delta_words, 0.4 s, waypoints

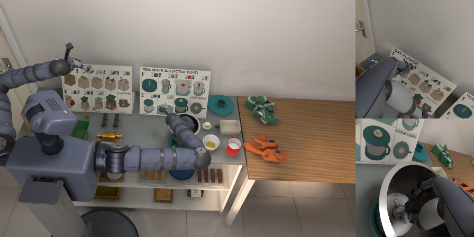R 98 1338 993, 0 100 1, 73 -1 68, 22, tips 11 29 124, 25 65 125, 7 67 125, -10 42 56, -22 42 51. L -413 1010 1127, 61 66 44, 69 -17 -70, 96, tips 15 12 123, 21 -106 124, 4 -106 125, -13 -107 122, -28 -104 102. Base. Camera 1460, 4 78 63, 100 -5 0

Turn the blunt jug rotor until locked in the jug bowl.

R right 2 down 7 near 1 cw 25 close 15t511532487i497486495m498482493r500501499l501499501 L right 2 away 1 tipaway 0 B500500500
